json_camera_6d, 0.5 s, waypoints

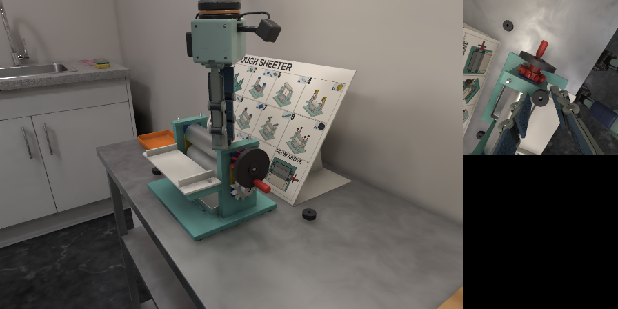R -14 -37 554, 2 92 40, -25 39 -89, 36. Base. Camera 1171, -2 -92 -40
{"arm": {"position": [-0.014, -0.037, 0.554], "rotation": [0.967, 0.085, -0.240, -0.254, 0.390, -0.885], "gripper": 0.036}, "base": [0.000, 0.000, 0.000]}

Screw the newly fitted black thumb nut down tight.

{"arm": {"position": [-0.015, -0.037, 0.554], "rotation": [0.941, -0.152, 0.302, 0.337, 0.369, -0.866], "gripper": 0.036}, "base": [0.000, 0.000, 0.000]}
